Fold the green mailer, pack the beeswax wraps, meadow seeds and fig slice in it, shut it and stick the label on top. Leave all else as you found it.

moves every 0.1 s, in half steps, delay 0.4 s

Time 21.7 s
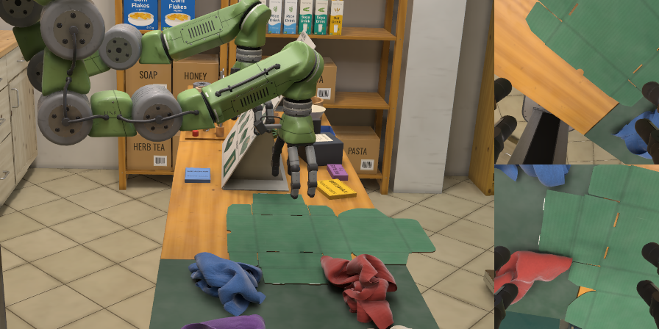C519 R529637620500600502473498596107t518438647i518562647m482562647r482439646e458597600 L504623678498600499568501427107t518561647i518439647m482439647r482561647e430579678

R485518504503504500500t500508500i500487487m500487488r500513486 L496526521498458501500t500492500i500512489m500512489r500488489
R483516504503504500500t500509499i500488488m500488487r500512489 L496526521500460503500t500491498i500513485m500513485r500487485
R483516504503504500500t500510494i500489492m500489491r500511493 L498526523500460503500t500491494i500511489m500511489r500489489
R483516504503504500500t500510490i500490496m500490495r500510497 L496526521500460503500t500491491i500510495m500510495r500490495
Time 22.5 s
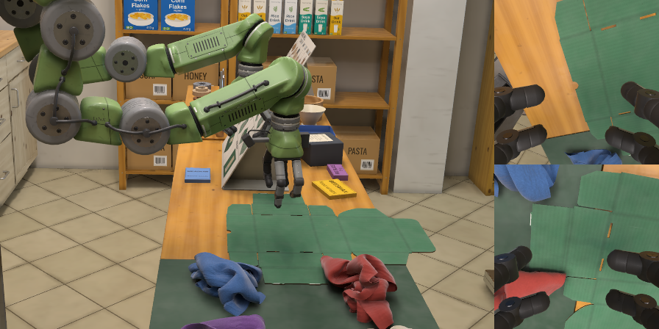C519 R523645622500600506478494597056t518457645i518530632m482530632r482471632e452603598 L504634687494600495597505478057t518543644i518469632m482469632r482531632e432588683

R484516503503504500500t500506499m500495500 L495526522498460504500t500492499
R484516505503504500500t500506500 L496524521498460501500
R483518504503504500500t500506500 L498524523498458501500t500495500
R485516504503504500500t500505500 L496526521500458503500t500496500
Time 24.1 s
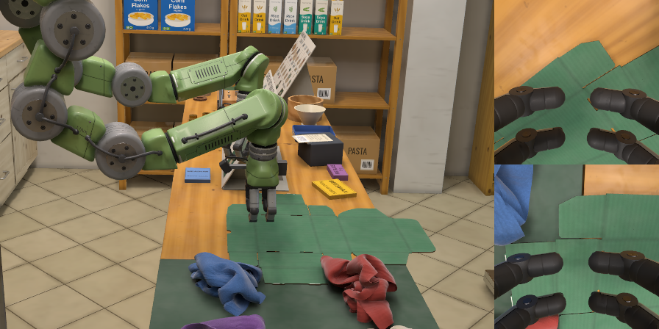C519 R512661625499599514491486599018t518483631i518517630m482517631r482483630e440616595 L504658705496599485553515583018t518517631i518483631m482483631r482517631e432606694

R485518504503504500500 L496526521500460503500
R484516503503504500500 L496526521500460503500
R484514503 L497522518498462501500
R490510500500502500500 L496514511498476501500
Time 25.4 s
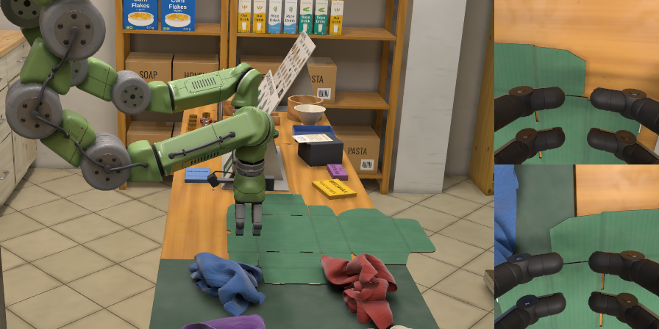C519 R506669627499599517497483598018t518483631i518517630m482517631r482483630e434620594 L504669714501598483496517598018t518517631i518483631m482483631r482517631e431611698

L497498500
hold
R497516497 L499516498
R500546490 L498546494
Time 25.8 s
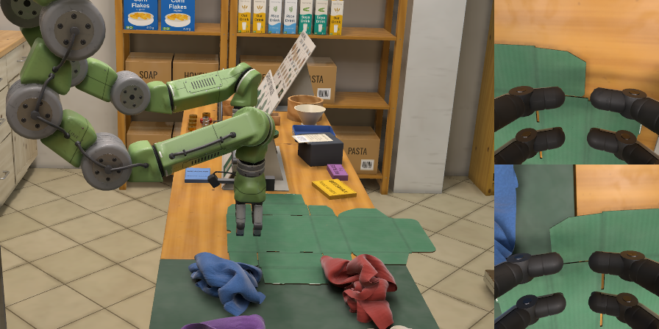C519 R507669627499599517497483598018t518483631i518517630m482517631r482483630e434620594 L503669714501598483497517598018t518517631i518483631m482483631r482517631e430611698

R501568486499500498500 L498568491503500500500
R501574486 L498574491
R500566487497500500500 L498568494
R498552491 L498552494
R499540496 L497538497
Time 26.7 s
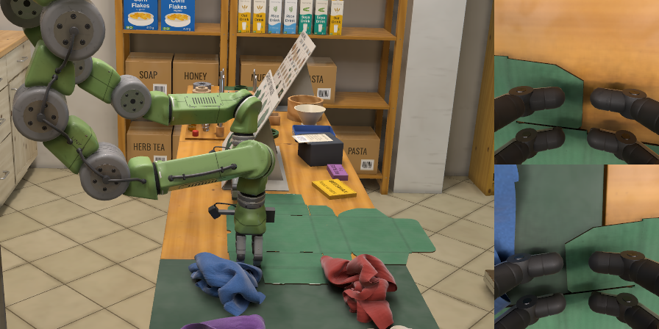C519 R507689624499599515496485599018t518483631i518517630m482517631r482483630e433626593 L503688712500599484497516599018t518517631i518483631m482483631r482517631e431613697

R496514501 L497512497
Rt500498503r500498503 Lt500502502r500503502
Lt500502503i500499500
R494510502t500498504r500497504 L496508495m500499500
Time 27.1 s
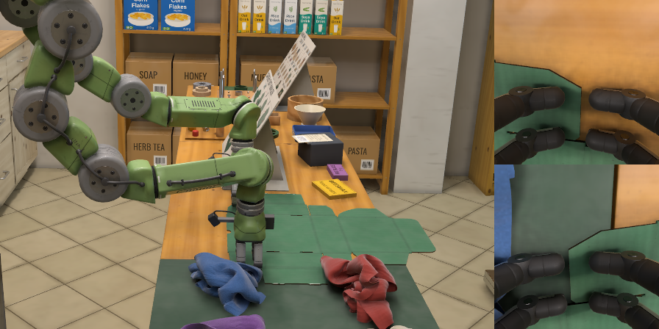C519 R508691623500599515496485599017t518484629i518517630m482517630r482484629e434626593 L503690712501599485497515599017t518516629i518483631m482483631r482516630e432613697

R494504505t500497504i500500501 L495502491r500504503
R492502509 L494498487t500503503
R492504512 L496500485t500502503
R493506513r500498502 L494502487
R494506512 L494502487
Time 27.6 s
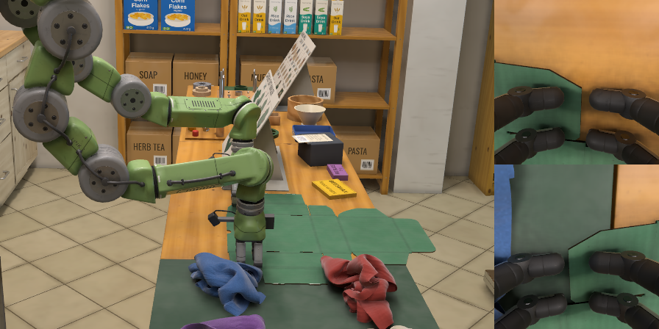C519 R508690624500599515496485599017t518483630i518517630m482517631r482484630e434626594 L503690712501599485497515599018t518517630i518483630m482483631r482516630e432613697

R495504509r500499501 L496502488500500500500t500500501r500500501
R495500507500500500500 L497498493501498502500t500499500r500499499
R495494507498500501500t500502500r500502500 L497492493501498502500t500497499r500497499
R495488507496500501500t500503500 L497484493503500500500r500496498
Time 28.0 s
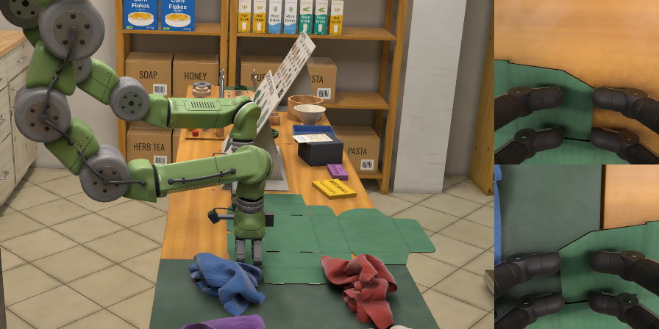C519 R507690626500599515496485599020t518481632i518517631m482517631r482481632e434626594 L503690710501599485497515599021t518519632i518482630m482482631r482519632e431614696

R495478507494500499500t500504499r500504499 L497478490506500501500t500495498
R495472509493500498500t500505498r500505498 L496474488507500499500t500495497r500495497
R494468515494500499500t500506497r500506497 L496468483507500499500t500494497r500494497
R495462522t500507496 L497464477t500493496r500494497
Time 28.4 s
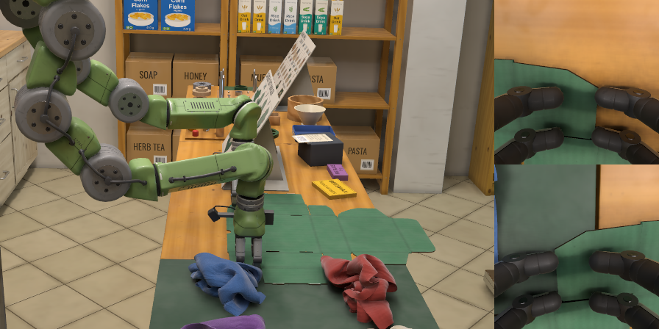C519 R507689626499599513496487599022t518479633i518517631m482517631r482479633e434626594 L503688709501599487496513599023t518521633i518482630m482482631r482521632e430615694

R496460529t500508496r500507496 L498464468t500495497i500502499m500503499
R496464537t500508496r500508496 L498468463t500495497i500505498m500506498r500493497
R497470544t500505497i500498499m500499499r500505497 L499474457i500505498r500495498
R496478549i500495497m500496498r500505498 L499482454
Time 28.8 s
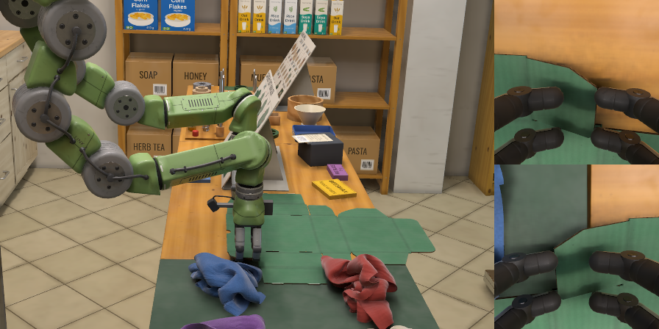C519 R507682628500600508496492600022t518479633i518517631m482517631r482479633e435624595 L503681707501600492496508600022t518520632i518482630m482482631r482519631e428616692

R495488551i500494497m500494498 L499488452t500498500i500503499m500502499r500497500
R495494551t500501501m500495498r500503500 L498494450t500498501r500497500
R495502551504500502500t500501501m500496498r500503500 L500500449496500501500t500500501i500500501m500499500r500499501
R495508551507500502500t500500502i500500501m500499499r500501501 L500506449493500501500t500501502i500498501m500498501r500501501
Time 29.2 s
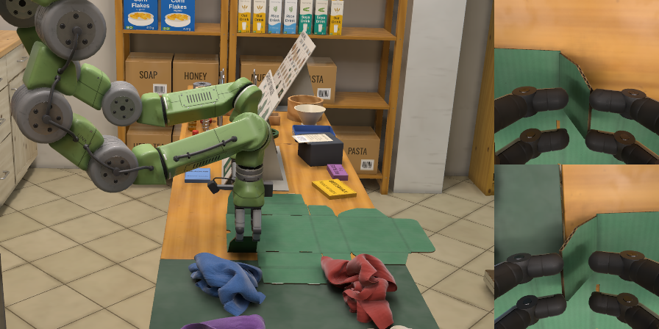C519 R507676634500600508496492600016t518484629i518516631m482517630r482484628e437623597 L504675701501600492496508600014t518516628i518487629m482487629r482515628e428616690

R495516545508500501500t500498503i500502501m500502501r500499502 L499514454490500500500t500503502i500497501m500497501r500503502
R495526538510500500500t500497503i500503501m500503502r500497503 L498524460490500500500i500497501
R494534528510500500500m500503502 L499534470490500500500t500503502m500498501r500504502
R496534521510500500500t500497501i500504501m500504502r500494503 L496536480492500499500t500502501i500497501m500497501r500505502
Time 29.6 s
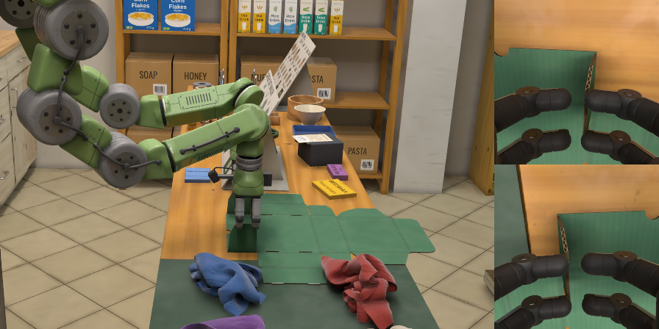C519 R506674646499599510496490599007t518488627i518511628m482511628r482489627e440622601 L504674690501599490496510599010t518513628i518488629m482488629r482512628e427617685

R498532510507500499500 L497532490493500498500t500502501m500497501r500504502
R497530503504500499500t500498501i500503501m500503501r500495502 L496530495494500499500t500501501r500504502
R496526498504500499500 L497526500
R497522497 L497522503499500498500
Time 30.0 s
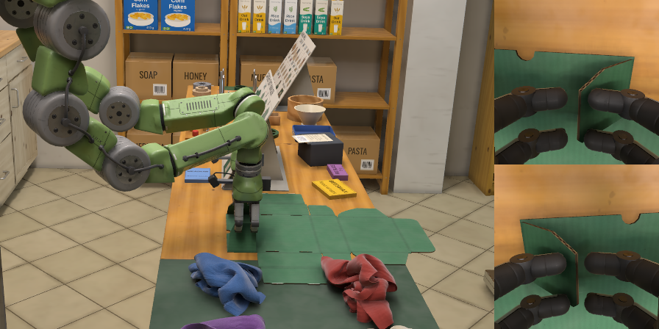C519 R506680652499599516496484599013t518485630i518514629m482514630r482486629e441624602 L504679683500599484496516599015t518516630i518485630m482485630r482515629e427618684

R497518497i500499500r500498502 L497516503
Rm500497499 Li500501500r500501501
R499482493i500497499m500497498r500500501 L499480506m500502500
R498444488497498500500i500496499m500496498 L499442511503500500500i500503499m500503499
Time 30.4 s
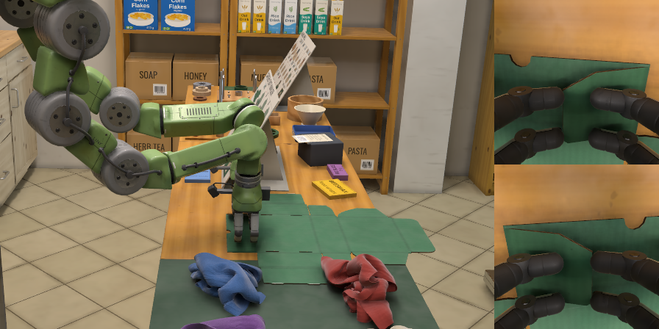C519 R506686653499598519496481598020t518483630i518519631m482520632r482482630e440626601 L504686682501598481496519598019t518517630i518482631m482482631r482518631e427619684

R498418476i500495499m500496498r500501500 L497416525r500499500
R497414458497500500500i500498499r500501499 L494414541r500499499
R499430439m500500501r500501499 L491430559503500500500i500499500m500499500
R499452423496500501500i500501500m500501501r500501499 L491452577i500499500m500499500
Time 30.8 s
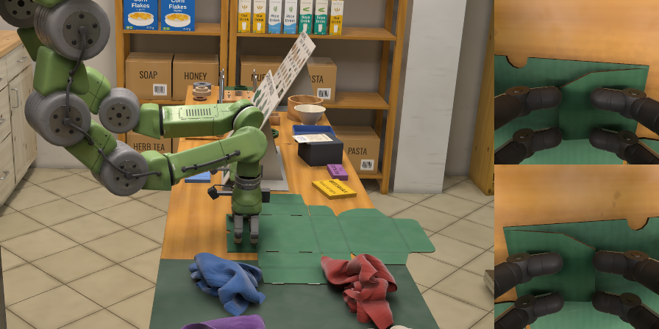C519 R506682652500598518496482598019t518482631i518518631m482518631r482481632e440625601 L504682683501598482496518598019t518517631i518482631m482482631r482519631e427618684

R498474432 L493472568504500502500
R499488464 L496488537
L498496510
L497498500500500500500
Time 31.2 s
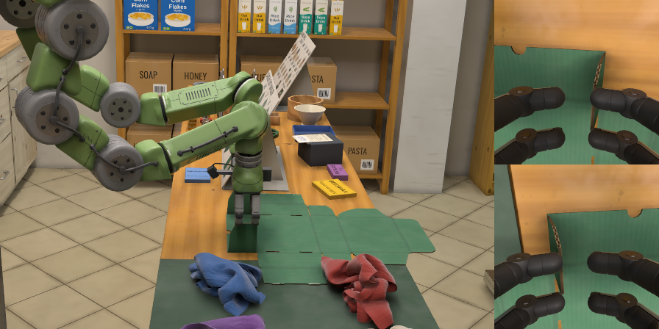C519 R506668640500599517496483598017t518483631i518516630m482517631r482482631e437622597 L503668695501599483496517599019t518517631i518483630m482483630r482518631e427615689

L497498500
hold
R497510503e501496502 L497510497
R496530508 L498530491
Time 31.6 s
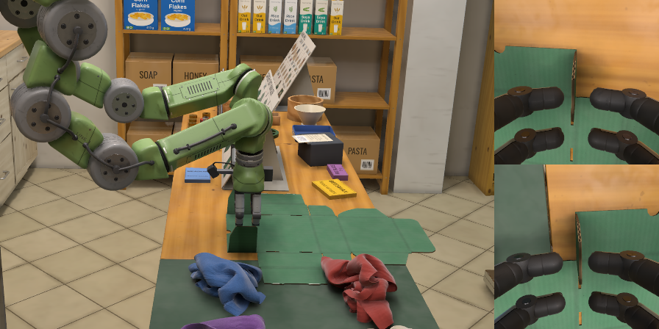C519 R506667636499599516496484599018t518483631i518517631m482517631r482483631e436621596 L503667700501599484496516599019t518517631i518483630m482483630r482518631e428614691

R498544510 L498544488
R498548507 L498548491
R498546507 L499546493
R498544507 L499544493
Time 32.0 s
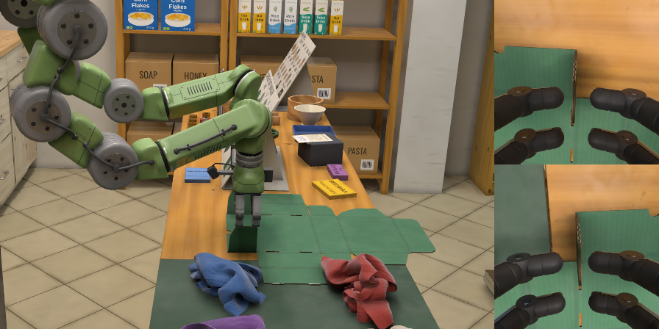C519 R506669636499599516496484599018t518483631i518517631m482517631r482483631e436621596 L503668699501599484496516599019t518517631i518483630m482483630r482518631e428614691

R497544505 L497542493
R494546505 L497544493
R497534505 L498534494
R498516501 L499516498
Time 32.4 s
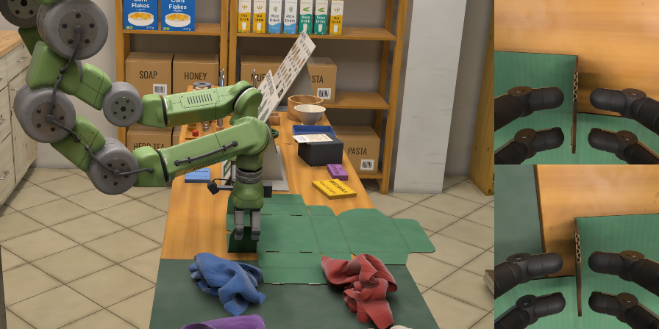C519 R506680638499599516496484599018t518483631i518517631m482517631r482483631e436624597 L503680697500599484496516599019t518517631i518483630m482483630r482518631e427617690

hold
hold
R497498500
Rt500505500i500495500m500495500r500505500 Lt500495500i500505500m500505500r500495500
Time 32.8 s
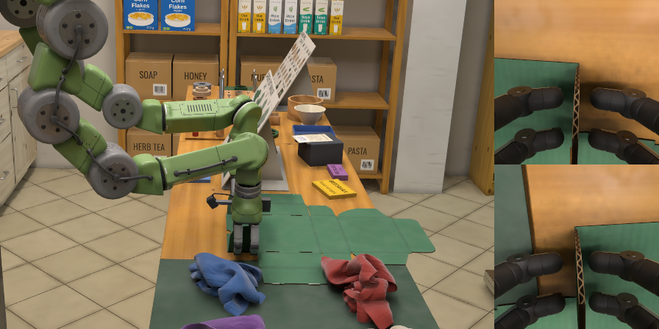C519 R506687639499599516496484599018t518483631i518517631m482517631r482483631e436626597 L503686696500599484496516599019t518517631i518483630m482483630r482518631e428617689

hold
Rt500505500i500495500m500495500r500505500 Li500505500m500505500r500495500
Rt500504500i500495500m500495500r500505500 Lt500497500i500505500m500505500r500495500
Ri500495500m500495500r500505500 Lt500497500i500505500m500505500r500495500
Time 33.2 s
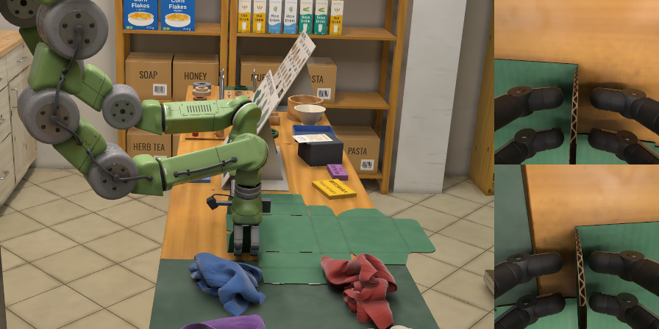C519 R506687639499599516496484599017t518483631i518517631m482517631r482483631e436626597 L503687696501599484496516599018t518517631i518483630m482483630r482517631e427618689

Rt500503500i500495500m500494500r500505500 Lt500497500i500505500m500505500r500495500
Rt500504500i500495500m500494500r500505500 Lt500496500i500505500m500505500r500495500
Rt500504500i500499500m500498500r500500499 Lt500496500i500505500m500505500r500499500
Rt500503497i500494496m500494496r500506496 Lt500500499i500501499m500501499r500498499
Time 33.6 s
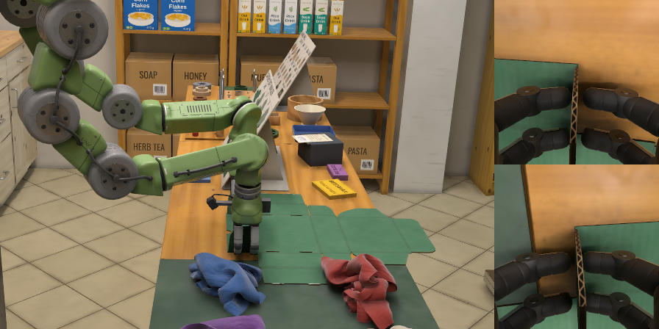C519 R506687639499599516496484599005t518489631i518510631m482511631r482489631e436626597 L503687696501599484496516599006t518511631i518489631m482489631r482511631e427618689

Rt500509492i500484488m500484487r500517488 Lt500494495i500511492m500511492r500488492
Rt500515487i500476480m500475479r500525481 Lt500487490i500520484m500520484r500478484
Rt500516487i500474479m500474478r500526479 Lt500483486i500526478m500526478r500473477
Lt500484488r500474479
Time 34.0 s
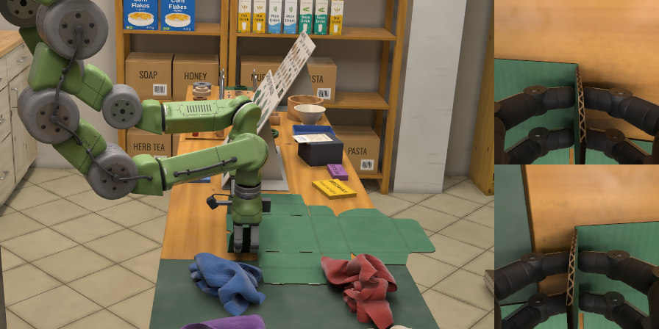C519 R506687639500599516496484599000t518492632i518508631m482507632r482491631e436626597 L503686696501599484496516599000t518508632i518493632m482493632r482509631e427618689

Lt500485488
Rt500515488 L496498501
R495498497499496498500 L489498499500498500500
R492498496499494498500 L480498498500494500500
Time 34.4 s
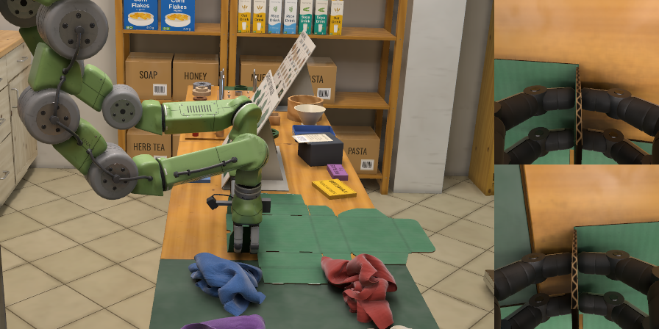C519 R506687639499599516496484599000t518493629i518507630m482507630r482492630e436626597 L503687696501599484496516599000t518507629i518493630m482493630r482507630e427618689

R491498495500492500500 L476498496500492500500
R489498493500492500500 L472498494500492500500
R485498491500490500500 L465498492500490500500
R484498490500486500500 L457498488500488500500
R483498488500484500500 L453498487500486500500
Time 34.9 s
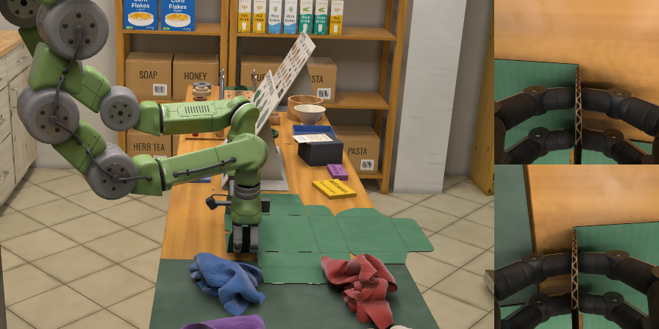C519 R505687639499599516494484599000t518493630i518507630m482507630r482492630e435626596 L501687695501599484493516598000t518507630i518493630m482493630r482507630e424620688

R481500487500486500500 L452500485501486502500
R481500487499486498500 L452500485501486502500
R483498485499484498500 L452500482500486500500
R484498487500484500500 L454498481500484500500
